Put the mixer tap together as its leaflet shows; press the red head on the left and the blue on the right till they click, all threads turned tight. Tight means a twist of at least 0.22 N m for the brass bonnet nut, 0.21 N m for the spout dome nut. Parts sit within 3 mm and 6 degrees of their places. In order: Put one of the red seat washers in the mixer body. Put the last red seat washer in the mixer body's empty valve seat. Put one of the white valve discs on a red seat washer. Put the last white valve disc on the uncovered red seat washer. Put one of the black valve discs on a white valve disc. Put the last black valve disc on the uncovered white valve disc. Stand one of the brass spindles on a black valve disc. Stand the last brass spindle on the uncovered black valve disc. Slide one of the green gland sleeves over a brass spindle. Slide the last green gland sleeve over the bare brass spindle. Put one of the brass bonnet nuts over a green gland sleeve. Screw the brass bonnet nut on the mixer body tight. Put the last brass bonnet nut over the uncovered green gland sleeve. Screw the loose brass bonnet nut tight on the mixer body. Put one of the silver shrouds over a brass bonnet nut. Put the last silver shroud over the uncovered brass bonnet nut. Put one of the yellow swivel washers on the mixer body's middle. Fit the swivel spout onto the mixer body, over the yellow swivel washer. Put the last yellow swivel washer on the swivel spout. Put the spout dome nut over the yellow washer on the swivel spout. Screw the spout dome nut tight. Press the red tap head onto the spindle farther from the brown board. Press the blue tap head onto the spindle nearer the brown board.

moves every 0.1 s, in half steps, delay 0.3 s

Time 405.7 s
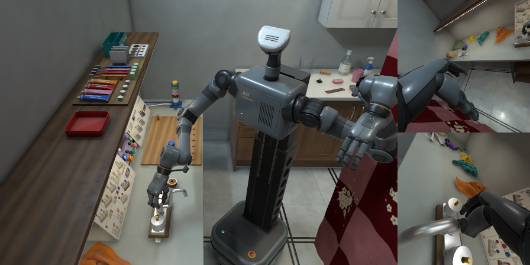C537 R455760463500600500444500417037t519522623i526574624m506576624r487541565e482719573 L621655425499600500568501573096t517513622i529394623m506393625r482393621e677684465

Rt502508500 L507500499
R504498499t502507500
L503498503
hold
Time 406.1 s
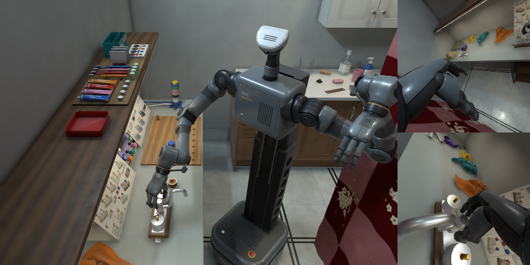C537 R455761462500600500444500417046t516514623i526576624m506577624r487540567e482719572 L620655425499600500568500573096t517513622i529394623m506393625r482393621e677684465

L496500499
R499500501
L499500499
R500498503500490500500
